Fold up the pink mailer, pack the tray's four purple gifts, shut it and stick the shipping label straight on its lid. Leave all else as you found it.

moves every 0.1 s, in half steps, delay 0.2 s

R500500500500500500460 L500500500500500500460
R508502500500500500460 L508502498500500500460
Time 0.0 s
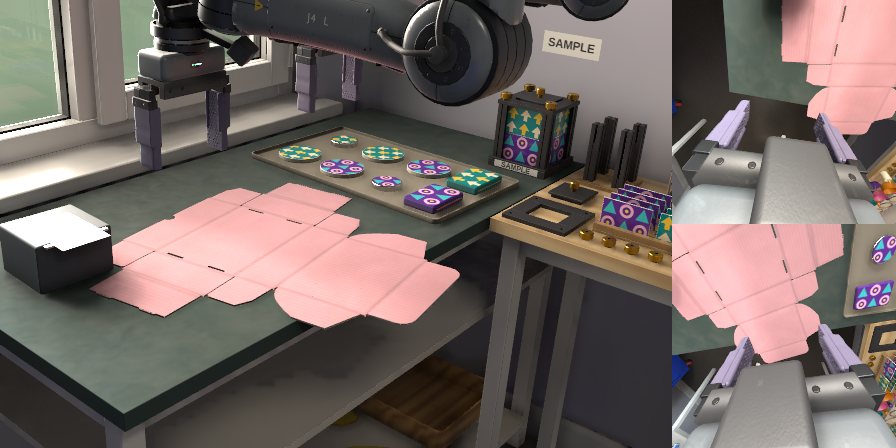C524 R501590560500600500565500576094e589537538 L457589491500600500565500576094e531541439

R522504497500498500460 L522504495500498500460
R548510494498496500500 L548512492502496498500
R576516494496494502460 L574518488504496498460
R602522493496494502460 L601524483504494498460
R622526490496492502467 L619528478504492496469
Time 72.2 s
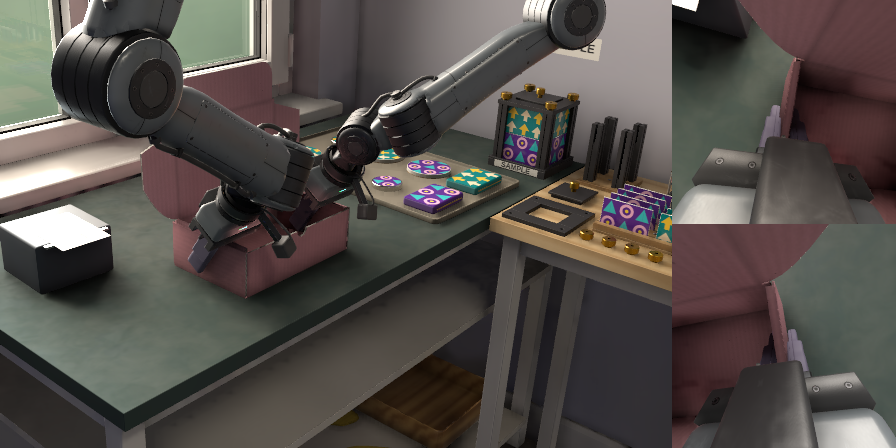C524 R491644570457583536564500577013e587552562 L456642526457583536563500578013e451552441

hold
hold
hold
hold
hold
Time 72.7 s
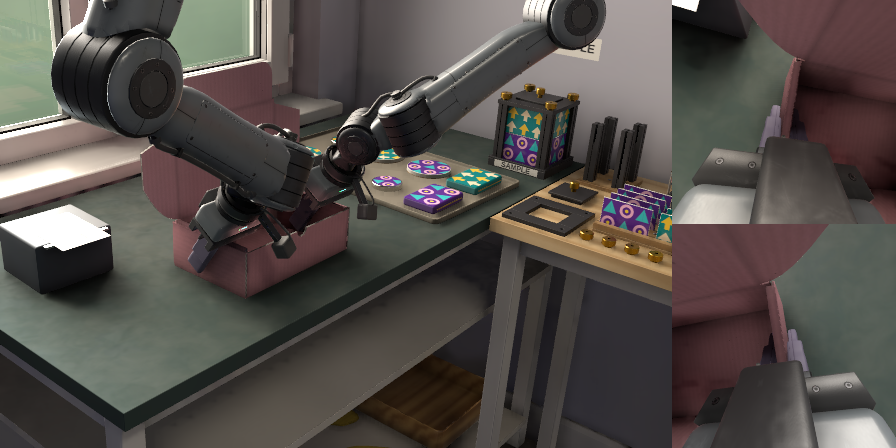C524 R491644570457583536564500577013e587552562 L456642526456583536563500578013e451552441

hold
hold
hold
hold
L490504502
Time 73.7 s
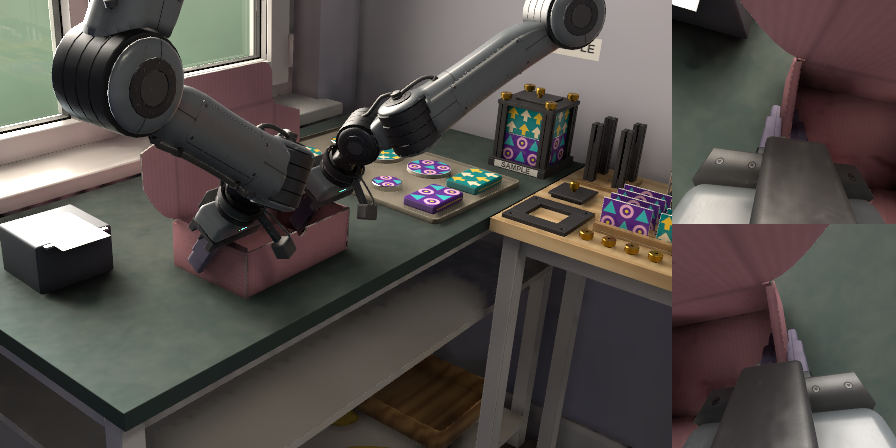C524 R491644570457583536564500577013e587552562 L456643526456582536563500578013e451552441

L492532502
L492532502
L492534502
hold
hold
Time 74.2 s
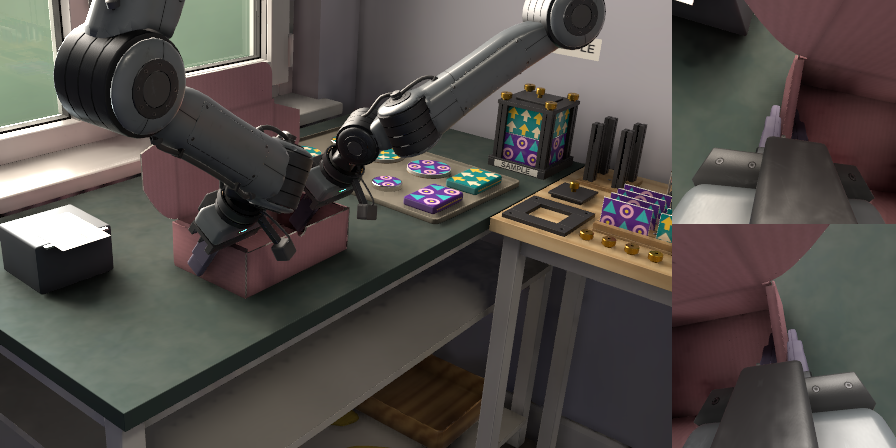C524 R491644570457583536564500577013e587552562 L456644526457584535563500578014e451552441

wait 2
R502510498 L490520502
R502504498 L490512502
R500500498 L490504502
R500496498502498502519 L490496504504500506519e496500506
Le496500508
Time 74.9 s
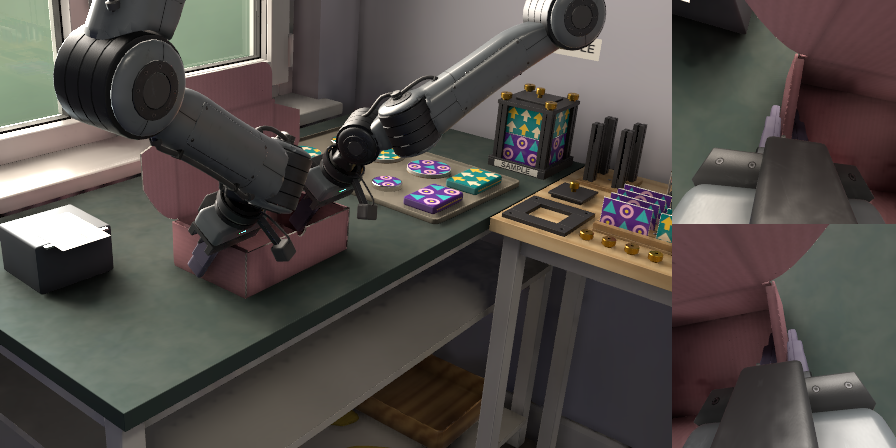C524 R491644570457583536564500577013e587552562 L456644526457584535563500578013e451553441

L492498504
L496500502502498502500
hold
hold
R502500500 L500500502
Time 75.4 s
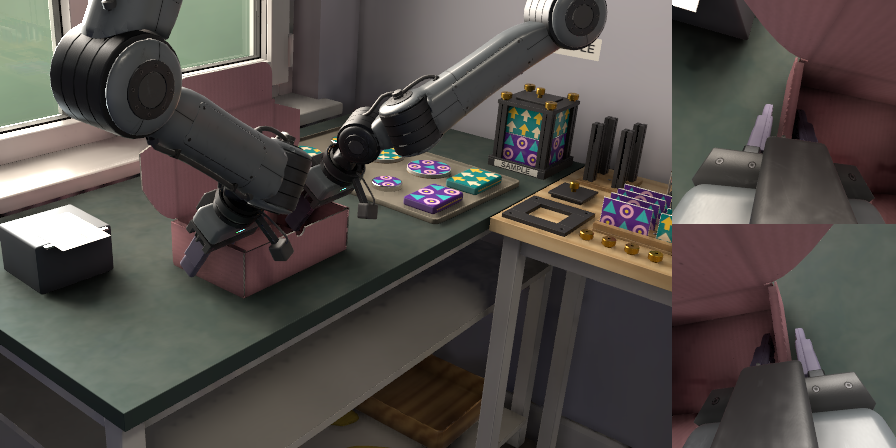C524 R491643569456582536564500577032e588552562 L455643526456582536563500578032e450552442

R502488500498500498500 L500490500498500498500
R500474500494500494500 L502474500496500494500
R500452502490500488500 L500450500490502488500
R502434502487498482540 L502434496485504484508
R508436506489486480540e517488535 L500436488483518485500
R518450509491470478540 L497448478486536488500
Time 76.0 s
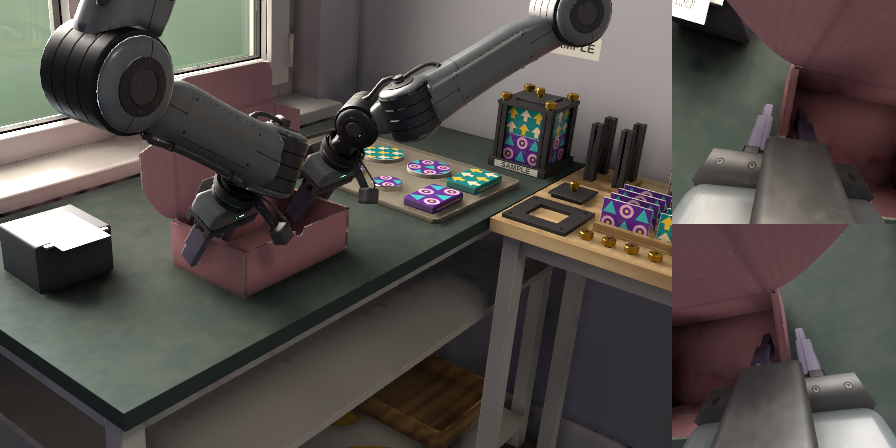C524 R492633569463588530563500578032e591551564 L455633526463588530564500577032e446549438

R525472515495454478540 L491468470488552494500
R529490517499442480540 L489486462490562496500e448440442
R533498519501436480540 L491492460494566498500e446438454
R533500519501436480537 L491494458494568498500
R535500519501436482500 L491494456492568498500
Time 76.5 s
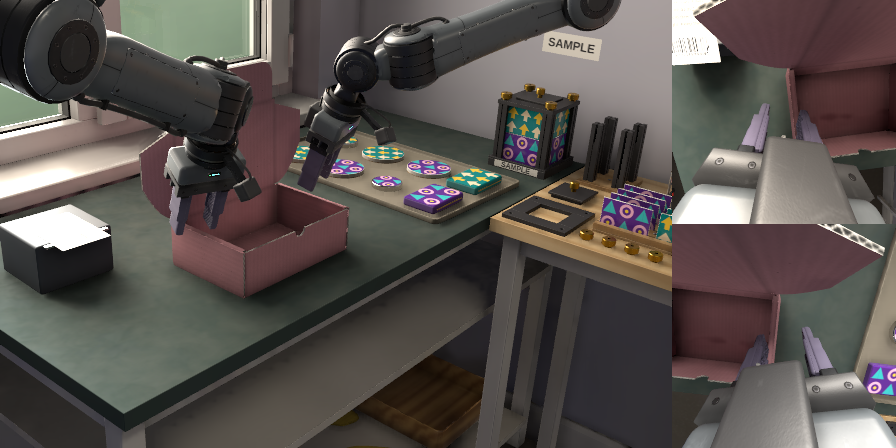C524 R498625573472595515528493596064e599544577 L453625519481593532590503543040e432535423

R535500519501436482500 L489494456492568498500
R537498521501436480500 L489494456492568498500
R539500523501436480500 L489494454492566498500
R549502526499436480500 L489494454492566498500
R559504534499438480500 L491494456492564498500
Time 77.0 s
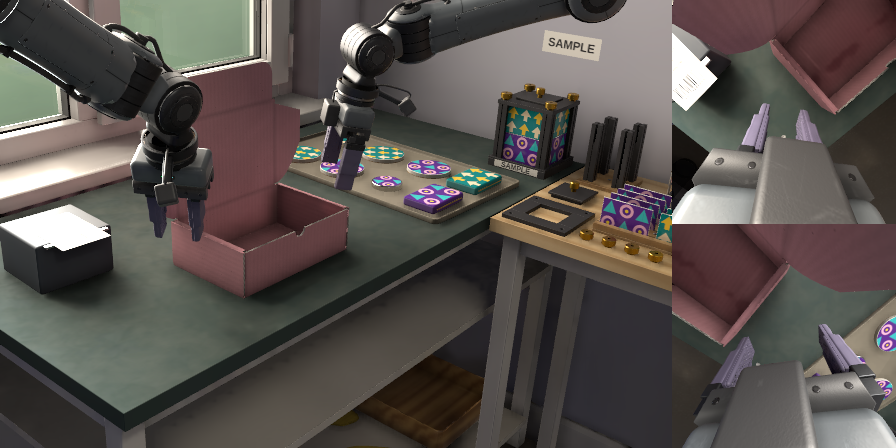C524 R507625579484599503466492594094e600544578 L451622507503595530598503479040e421521419

R578510546501446482500 L491496466494552498500
R594516557502456486500 L493498476496536498500
R608522563500474492500 L500500488498518500500
R608524561498490496500e563426540
R596522553
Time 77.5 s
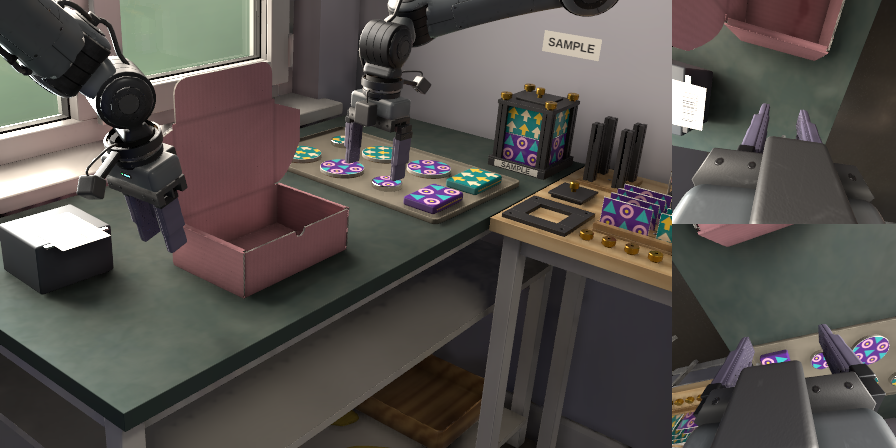C524 R528627592499600500424499566094e606535589 L448621497517596521577500437040e416516419

R578518546
R553512532
R533508519502500500500
R514504508
hold
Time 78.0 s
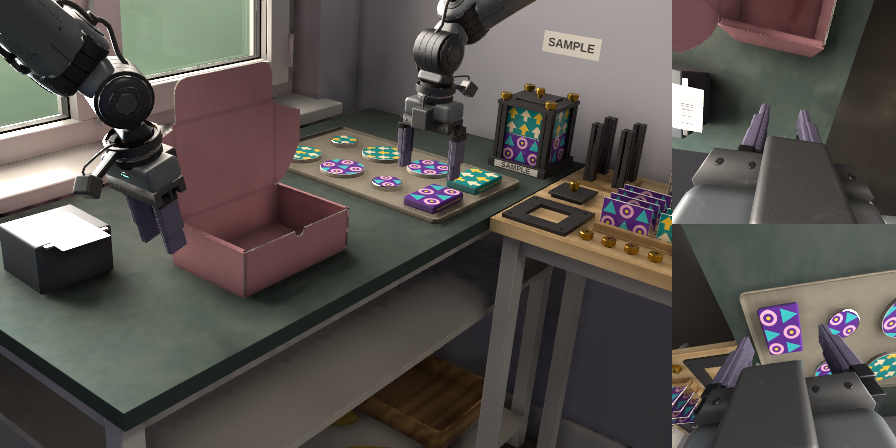C524 R550632604500600500423500564094e615522594 L449621497517597520577500436040e416516419

hold
hold
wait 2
R498502500
R496502500 L500500502
R496500500
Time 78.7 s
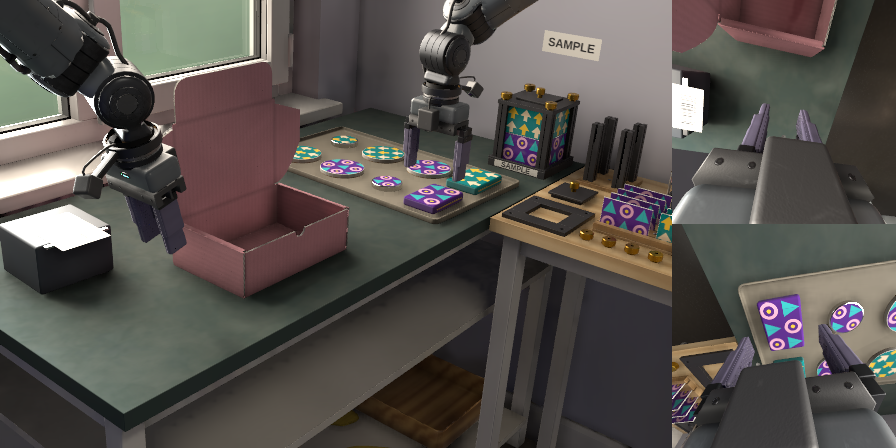C524 R551632605500600500423500564094e615522594 L448621497516597520577500436040e416516419

hold
hold
R502512502500500500494
R504526504
R506538504500502500500
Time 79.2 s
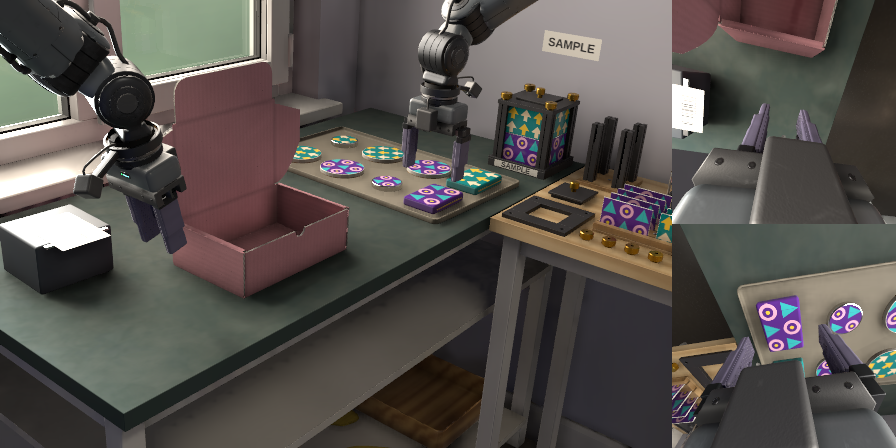C524 R550632605500600500423500564094e615522594 L448621497516597520577500436040e416516419

R506546506
R504542504
R500532502500502500494
R500526500
R500520500
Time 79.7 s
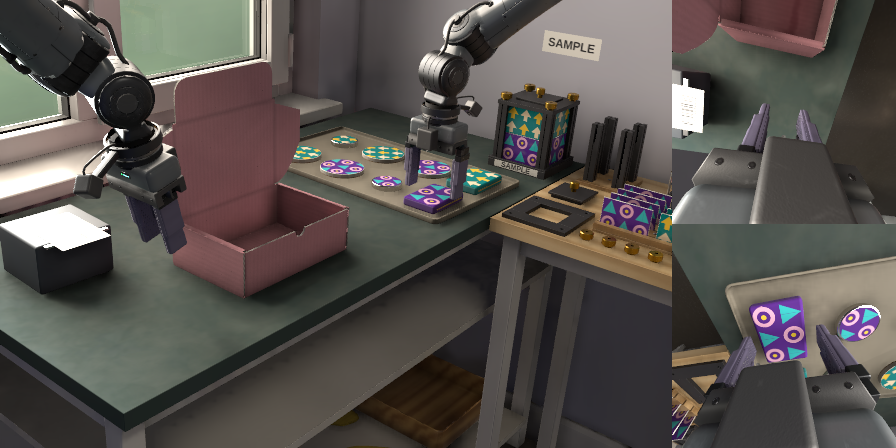C524 R551643606500600500424500565082e612528591 L448621497516597520577500436040e416516419

R500512500
hold
R500500500
R500500500500500500494
hold
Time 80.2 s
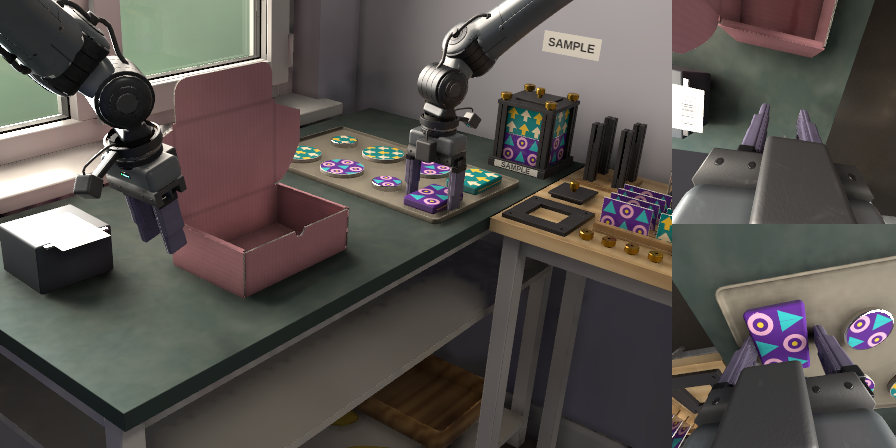C524 R551647606500600500424500565082e611529591 L448621497516597520577500436040e416516419

R500500500
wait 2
R500500500500500500494
hold
R500500500500500500494
hold
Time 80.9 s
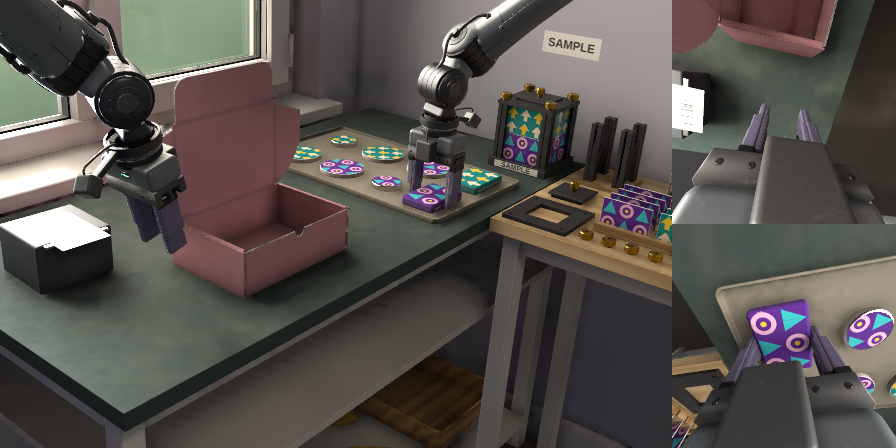C524 R551647606500600500424500565070e611529591 L448621497516597520577500436040e416516419

hold
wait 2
R500486500
R498470500
R494446496
R482428489
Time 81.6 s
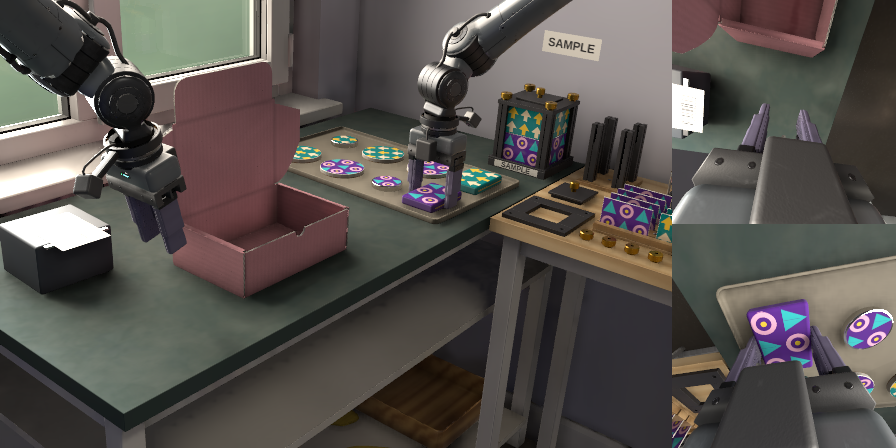C524 R551645606500600500424500565069e612528591 L448621497516597520577500436040e416516419

R449434468
R416450449500498500500e471544481
R394466435
R392476431
R394480429
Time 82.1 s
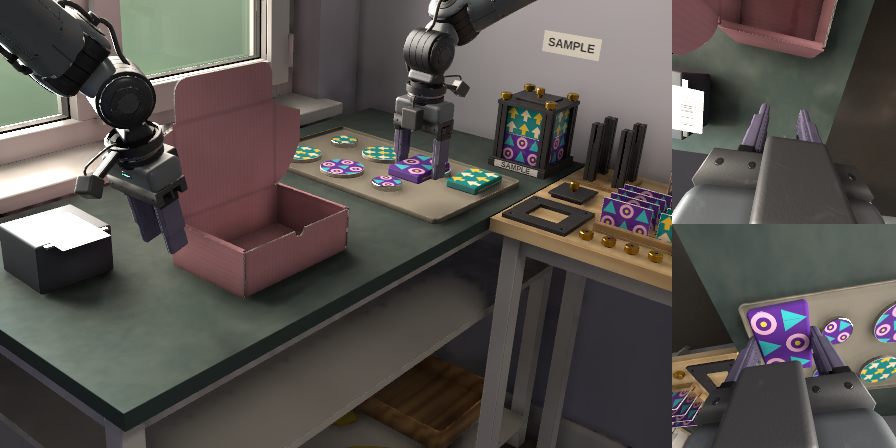C524 R538629598500600500424500565069e608533589 L448621497516597520577500436040e416516419

R396484425
R399490421e404572431
R405494419e413558405
R411496413e427540410
R415500411e436526454
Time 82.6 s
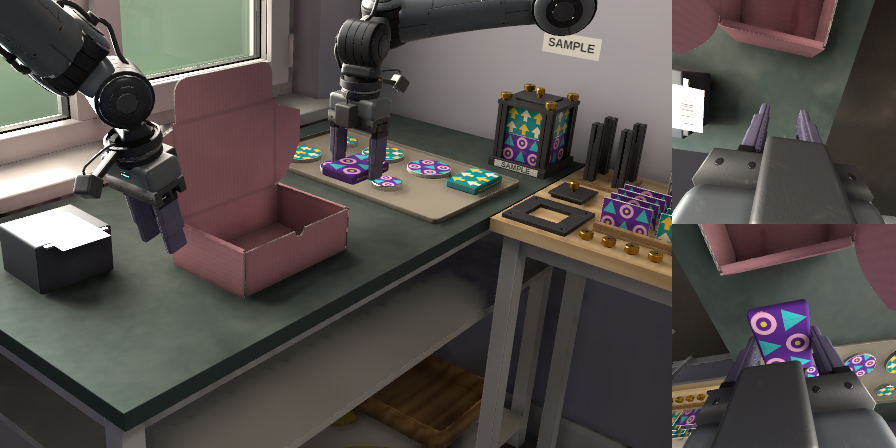C524 R509624577500600500423500564069e584553571 L448621497516597520577500436040e416516419

R419508417
R428522424
R452550448
R479576475
R496582496
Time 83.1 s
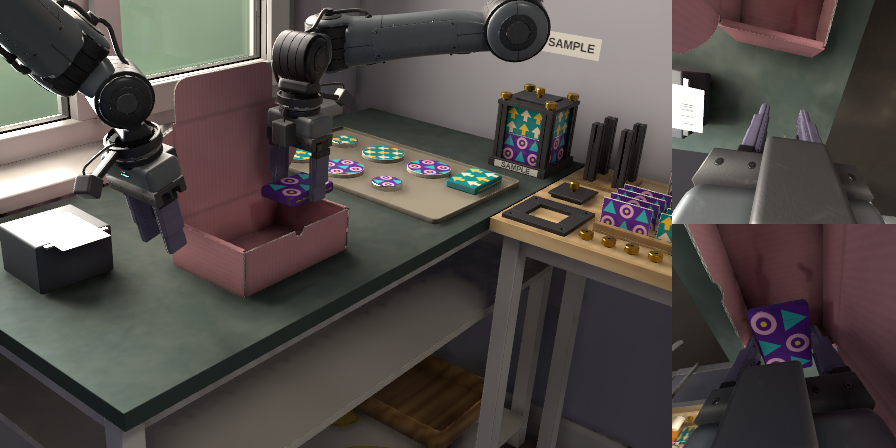C524 R487628554500600501423500564069e565558573 L448621497516597520577500436040e416516419

R502572502
R502550500
R502530502
R502514502
hold
